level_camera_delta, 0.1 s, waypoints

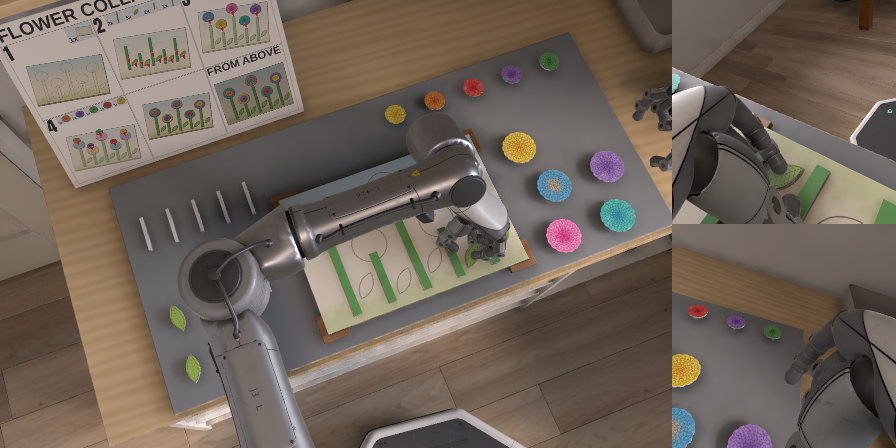R 469 930 446, -28 96 -5, -16 0 99, 40, tips 13 12 129, 16 89 130, 7 47 80, -11 44 72. L 204 1049 298, -18 95 -25, -96 -11 25, 9, tips 17 -33 123, 18 -70 124, 7 -47 80, -11 -43 71. Base. Camera 1089, 0 95 31, 100 0 0

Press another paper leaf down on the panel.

R500500499501499499501t500499500i499500500m500500500r500500500 L480480490501491499499t500500500i500500500m500500500r500500500 B500500500
